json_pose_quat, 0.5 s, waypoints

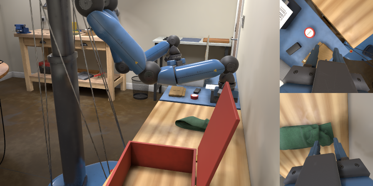R 639 -244 72, 2 0 -100, 95 -30 2, 42. L 484 150 102, 18 -21 -96, -93 -36 -9, 43. Base. Camera 321 -1274 544, -4 94 -34, 100 4 0
{"right": {"position": [0.639, -0.244, 0.072], "rotation": [0.008, 0.805, 0.593, 0.008], "gripper": 0.042}, "left": {"position": [0.484, 0.150, 0.102], "rotation": [0.036, 0.815, -0.563, 0.132], "gripper": 0.043}, "base": [0.000, 0.000, 0.000]}

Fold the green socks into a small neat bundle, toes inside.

{"right": {"position": [0.648, -0.248, 0.015], "rotation": [-0.045, 0.802, 0.595, -0.032], "gripper": 0.045}}
